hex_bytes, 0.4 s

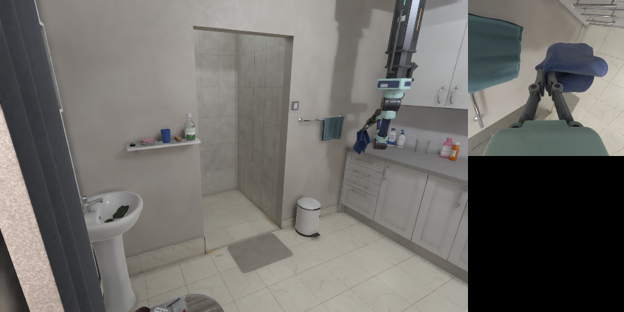R 1282 426 2225, -18 74 64, 55 62 -56, 4. Base. Camera 1630, 0 30 95, 100 0 0

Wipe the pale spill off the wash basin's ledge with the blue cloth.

800800800800800800FFF2778A3981
